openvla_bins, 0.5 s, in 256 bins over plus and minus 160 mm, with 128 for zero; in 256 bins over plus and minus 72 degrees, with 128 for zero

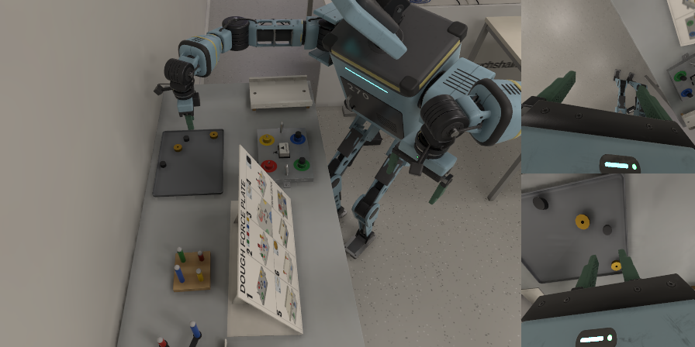R -244 -181 1327, 2 63 77, -11 -77 63, 37. L 362 23 906, 1 63 77, -66 -58 48, 110. Base. Camera 1006, -1 -63 -77

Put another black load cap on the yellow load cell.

108 146 151 128 128 128 87 128 128 128 128 128 128 255 128 128 128
